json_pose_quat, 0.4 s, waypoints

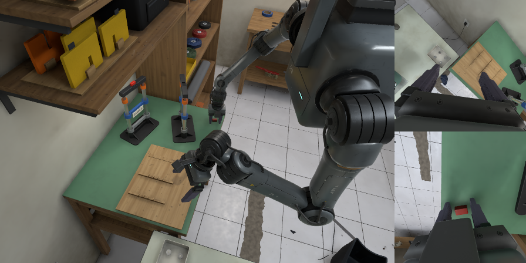R 271 -473 14, 1 -8 -100, 99 11 0, 46. L 408 202 372, 42 5 -90, 36 -93 11, 94. Base. Camera 371 645 1088, 0 -69 -73, -100 -5 5
{"right": {"position": [0.271, -0.473, 0.014], "rotation": [0.031, 0.666, 0.745, -0.028], "gripper": 0.046}, "left": {"position": [0.408, 0.202, 0.372], "rotation": [0.016, 0.957, 0.193, 0.218], "gripper": 0.094}, "base": [0.000, 0.000, 0.000]}

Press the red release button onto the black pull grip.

{"right": {"position": [0.273, -0.487, 0.022], "rotation": [0.007, 0.666, 0.746, -0.003]}}
